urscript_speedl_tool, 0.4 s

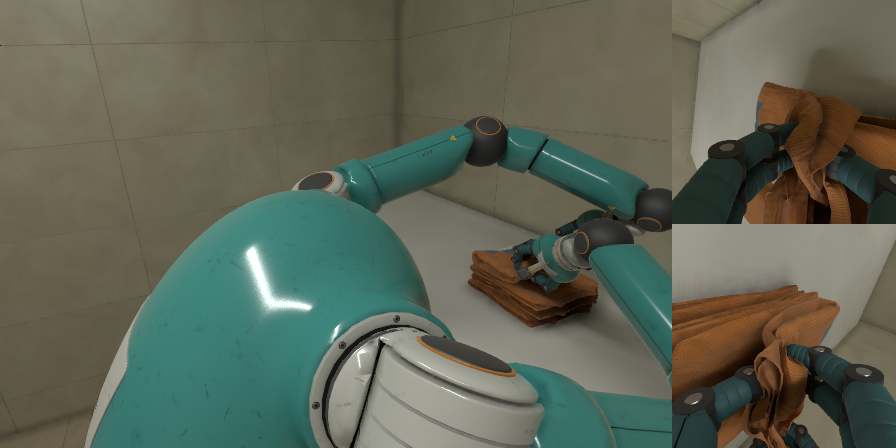R 372 382 725, -4 58 81, -41 -75 52, 3, tips 0 -12 143, 12 9 146, -12 9 146. L 480 369 798, -15 60 78, 36 77 -52, 6, tips 0 30 144, 12 7 143, -12 6 144. Base. Camera 490, -2 34 94, 100 5 0

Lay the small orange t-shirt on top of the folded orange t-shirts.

speedl(in_tool([0.009, -0.022, 0.005, -0.07, -0.02, -0.02]), a=5) # right
rq_move(255) # right
set_thumb([0.000, 0.000, 0.000]) # right
set_index([0.000, 0.000, 0.000]) # right
set_middle([0.000, 0.000, 0.000]) # right
speedl(in_tool([-0.005, 0.022, 0.007, 0.08, 0.00, -0.02]), a=5) # left
rq_move(255) # left
set_thumb([0.000, 0.000, 0.000]) # left
set_index([0.000, 0.000, 0.000]) # left
set_middle([0.000, 0.000, 0.000]) # left
set_base([0.000, 0.000, 0.000])
